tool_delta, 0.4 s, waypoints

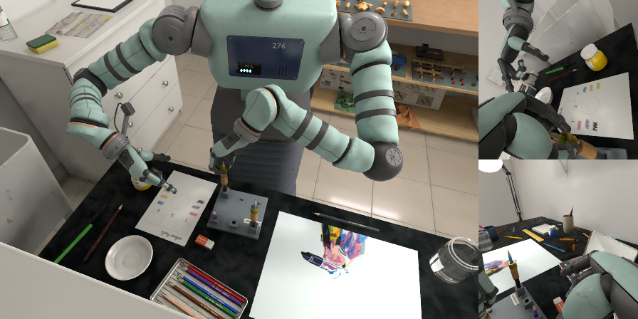R -161 535 422, 74 64 22, 28 0 -96, 61, tips 13 -11 103, 13 89 104, 5 36 62. L -39 576 474, -3 100 -3, 90 4 43, 11, tips 14 -27 105, 20 -51 105, 5 -51 105. Base. Camera 1457, 0 75 66, 100 0 0

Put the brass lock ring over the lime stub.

R500500500500500500501t500500500i500500500m500500499 L501500504497501500489t500493498i499503499m500504498 B500500500
